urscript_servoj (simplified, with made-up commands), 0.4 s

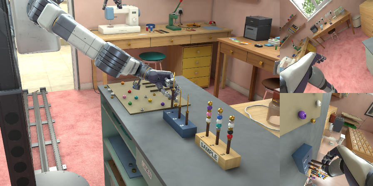R joints 54 53 -89 108 -7 -104 38, 519 -408 113, -1 -93 -37, 100 -1 0, 3, tips 16 37 124, 24 54 126, 6 56 125, -10 41 60, -21 40 55. L joints 79 74 -51 117 69 -96 52, 500 375 385, 0 0 -100, -96 -29 0, 96, tips 15 12 123, 21 -106 124, 4 -106 125, -13 -107 122, -28 -104 102. Torso joints 761. Base. Camera -22 -1452 591, 33 87 -37, 93 -36 0
right: servoj([0.9401, 0.9170, -1.5449, 1.8793, -0.1146, -1.8087, 0.6699])
right: rq_move(246)
right: set_thumb([0.016, 0.037, 0.124])
right: set_index([0.024, 0.054, 0.126])
right: set_middle([0.006, 0.056, 0.125])
right: set_ring([-0.010, 0.041, 0.060])
right: set_little([-0.021, 0.040, 0.055])
left: servoj([1.3873, 1.2844, -0.8958, 2.0430, 1.2030, -1.6760, 0.9147])
left: rq_move(0)
left: set_thumb([0.015, 0.012, 0.123])
left: set_index([0.021, -0.106, 0.124])
left: set_middle([0.004, -0.106, 0.125])
left: set_ring([-0.013, -0.107, 0.122])
left: set_little([-0.028, -0.104, 0.102])
set_torso([0.761])
set_base([0.000, 0.000, 0.0000])

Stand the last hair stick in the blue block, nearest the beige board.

right: servoj([0.9294, 0.9076, -1.5486, 1.8633, -0.1211, -1.8052, 0.6761])
right: rq_move(255)
right: set_thumb([0.016, 0.043, 0.122])
right: set_index([0.023, 0.051, 0.124])
right: set_middle([0.006, 0.053, 0.124])
right: set_little([-0.021, 0.040, 0.054])
set_base([0.000, 0.000, -0.0001])
